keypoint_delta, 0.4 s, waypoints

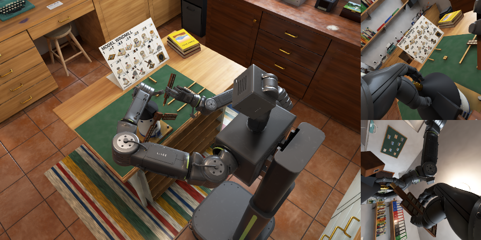R -83 905 867, -75 -2 66, -45 -71 -54, 30, tips 12 16 105, 20 59 105, 5 59 105, -9 36 47, -18 35 42. L -212 974 850, -1 100 1, 45 1 -89, 40, tips 12 -14 104, 20 -65 105, 5 -67 105, -8 -34 53, -18 -33 48. Base. Camera 1226, -3 80 60, 100 3 0

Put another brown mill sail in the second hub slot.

R482531463522463515533483531t502525493i499487496m500489496r500499501l501499501 L500508500494499511507500485t501491499i499505499m501504501r500500500l501500501 B500500500
